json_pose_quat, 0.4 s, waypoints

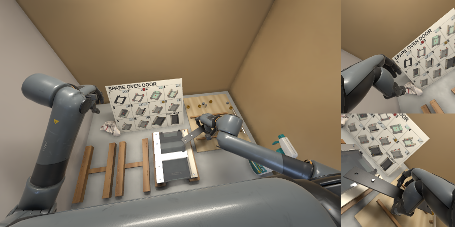R 430 -230 96, 0 -1 -100, 96 27 0, 16, tips 17 24 108, 26 67 109, 6 45 64, -14 43 57. L 499 241 294, 0 0 -100, -100 1 0, 35, tips 17 -21 123, 26 -72 125, 6 -73 125, -13 -40 66. Base. Camera 121 -10 721, 57 -8 -82, -14 -99 0
{"right": {"position": [0.430, -0.230, 0.096], "rotation": [0.004, 0.602, 0.798, -0.005], "gripper": 0.016, "thumb": [0.017, 0.024, 0.108], "index": [0.026, 0.067, 0.109], "middle": [0.006, 0.045, 0.064], "ring": [-0.014, 0.043, 0.057]}, "left": {"position": [0.499, 0.241, 0.294], "rotation": [0.001, -0.705, 0.709, -0.001], "gripper": 0.035, "thumb": [0.017, -0.021, 0.123], "index": [0.026, -0.072, 0.125], "middle": [0.006, -0.073, 0.125], "ring": [-0.013, -0.040, 0.066]}, "base": [0.000, 0.000, 0.000]}

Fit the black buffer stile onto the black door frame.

{"right": {"position": [0.383, -0.168, 0.094], "rotation": [0.001, 0.323, 0.946, 0.000], "gripper": 0.001, "thumb": [0.018, 0.029, 0.106], "index": [0.025, 0.059, 0.106], "ring": [-0.013, 0.042, 0.057]}, "left": {"index": [0.026, -0.073, 0.124], "middle": [0.006, -0.073, 0.124]}}
